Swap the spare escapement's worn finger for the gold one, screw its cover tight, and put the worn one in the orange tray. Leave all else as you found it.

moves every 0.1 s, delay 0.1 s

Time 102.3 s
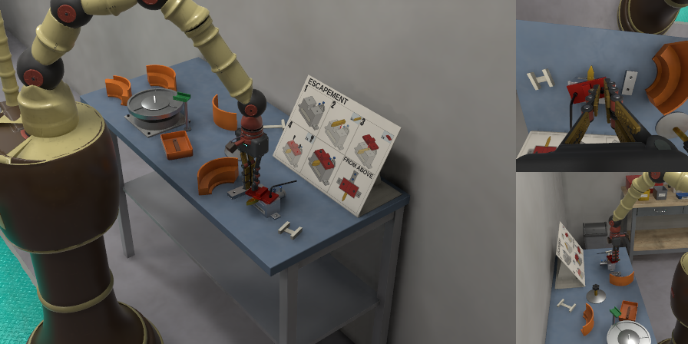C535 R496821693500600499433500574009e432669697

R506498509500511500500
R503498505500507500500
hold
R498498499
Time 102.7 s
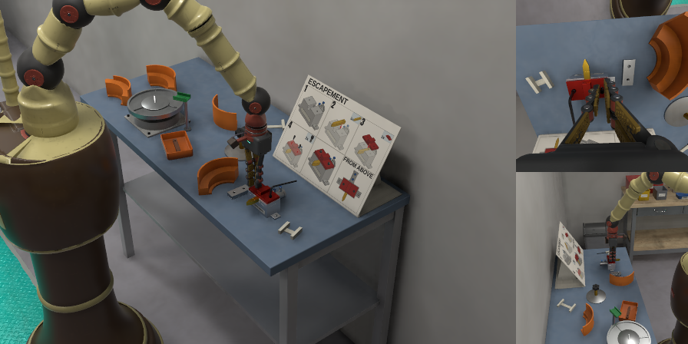C535 R498821696500600500441500581009e433670699

hold
R498498500
hold
hold
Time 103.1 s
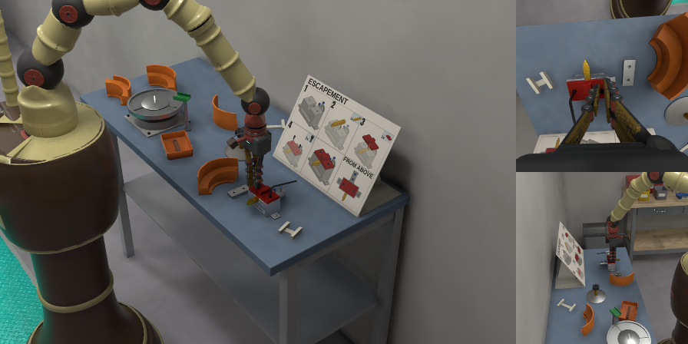C535 R498821695500600500441500581009e433670698

hold
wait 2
R498499500
R498500500
R498501500
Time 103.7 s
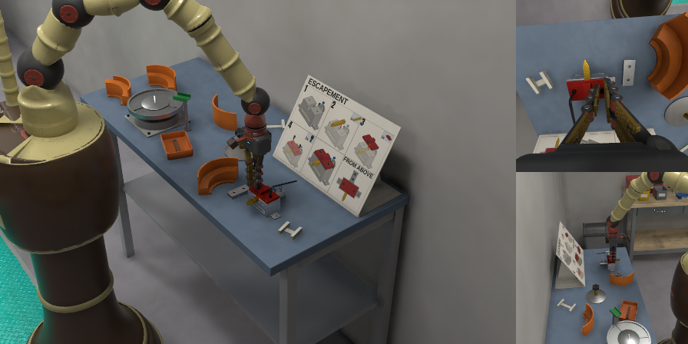C535 R498822695500600500441500581009e433670698

R498501500500504499500
R497500501499520499500
R497499502499537500500
R497499502500545501500
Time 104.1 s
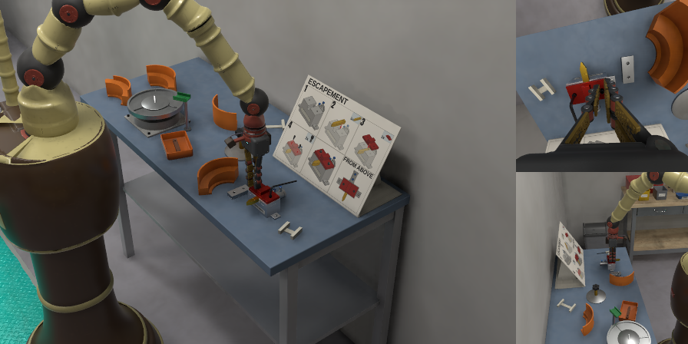C535 R498822696500600499475501597009e433670699

R498499503500547500500
R498499503500547500500
R499499503500547500500
R499499503500547500500
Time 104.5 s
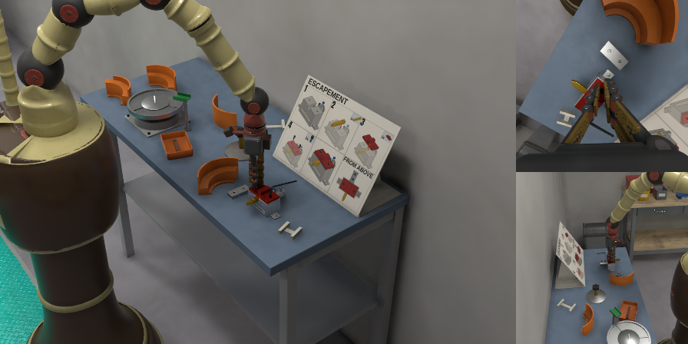C535 R498822697500600499535500594009e433670700

R500499503500547500500
R500499502500547501500
R500499502500543501500
R500497501500527500500
